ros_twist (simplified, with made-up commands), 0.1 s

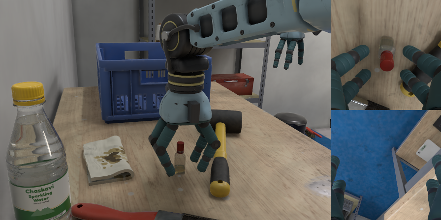R 505 -236 120, 0 0 -100, 0 100 0, 112, tips 19 -66 131, 19 66 131, -19 66 131, -19 -66 131. L 416 460 35, -1 0 -100, -53 -85 0, 41, tips 18 28 131, 19 -28 131, -19 -29 131, -19 28 131. Camera 119 844 296, 63 -71 -32, -74 -67 2

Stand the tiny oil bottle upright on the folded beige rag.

right_twist: {linear: {x: 0.000, y: 0.000, z: 0.000}, angular: {x: 0.00, y: 0.00, z: 0.00}}
right_gripper: {position: 0.112}
right_thumb: {thumb_x: 0.000, thumb_y: 0.000, thumb_z: 0.000}
right_index: {index_x: 0.000, index_y: 0.000, index_z: 0.000}
right_middle: {middle_x: 0.000, middle_y: 0.000, middle_z: 0.000}
right_ring: {ring_x: 0.000, ring_y: 0.000, ring_z: 0.000}
left_twist: {linear: {x: 0.000, y: 0.000, z: 0.000}, angular: {x: 0.00, y: 0.00, z: 0.00}}
left_gripper: {position: 0.034}
left_thumb: {thumb_x: 0.000, thumb_y: -0.059, thumb_z: 0.000}
left_index: {index_x: 0.000, index_y: 0.064, index_z: 0.002}
left_middle: {middle_x: 0.000, middle_y: 0.065, middle_z: -0.002}
left_ring: {ring_x: 0.000, ring_y: -0.060, ring_z: -0.001}
